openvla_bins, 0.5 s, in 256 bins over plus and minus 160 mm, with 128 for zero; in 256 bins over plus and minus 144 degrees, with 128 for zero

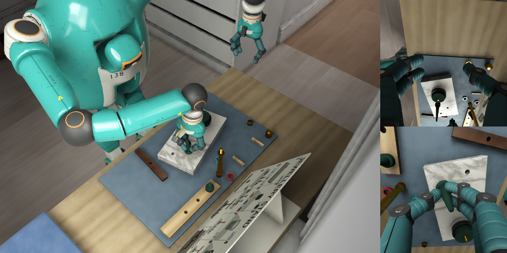R -3 63 1067, -6 60 80, -82 -48 31, 4, tips 0 -11 145, 12 10 146, -12 10 146. L 200 -253 1184, 2 63 77, 74 51 -44, 59, tips 0 39 145, 12 -38 146, -12 -38 147. Base. Camera 980, -2 -63 -77

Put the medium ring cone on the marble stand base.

131 121 161 128 127 127 0 128 126 128 128 128 128 128 128 128 128 128 128 128 128 128 121 128 128 128 128 128 128 128 128 128 128 128 128
